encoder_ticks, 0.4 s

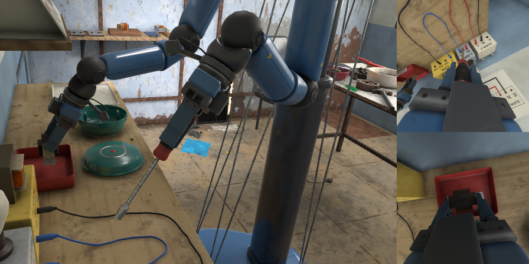R joints -22 24 62 -12 -57 24, 658 -26 903, 52 2 -85, 3 -100 -1, 60. L joints 28 -8 134 8 -89 120, 450 375 1082, 59 16 -79, 42 78 47, 33. Torso joints 803. Base. Camera 628 904 1350, -36 -84 -41, -93 36 8
1800,2321,2757,1910,1401,2324,60,2362,1962,3567,2134,1037,3412,33,803,0,0,2048

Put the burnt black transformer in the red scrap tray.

1799,2340,2634,1880,1507,2366,50,2363,1960,3569,2136,1038,3411,0,803,0,0,2048
